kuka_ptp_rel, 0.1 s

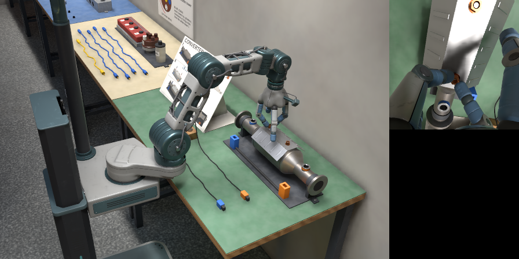R joints 33 -38 23 80 1 77 -151, 620 -61 162, -1 -1 -100, -90 44 0, 8, tips 0 -13 157, 98 0 156, 0 14 157, -97 0 156. Torso joints 578. Base. Camera -210 -1246 1118, 33 75 -57, 92 -40 0

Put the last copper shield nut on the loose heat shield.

PTP_REL {A1 0.00, A2 -0.01, A3 0.14, A4 0.11, A5 -0.05, A6 -0.25, A7 0.06}
GRIP(0.0)
